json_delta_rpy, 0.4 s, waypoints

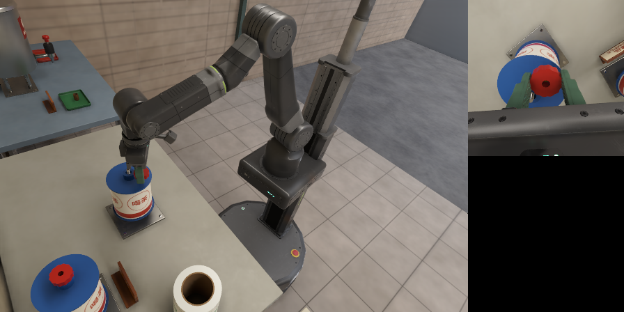R 579 -164 236, 0 1 -100, 63 78 0, 40. Base. Camera 858 360 855, -59 -44 -67, -69 71 14

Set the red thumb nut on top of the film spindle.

{"arm": {"position": {"x": 13.6, "y": -46.9, "z": 10.9}, "rotation": {"roll": -0.3, "pitch": -0.2, "yaw": 11.5}, "grip": 0.27}}
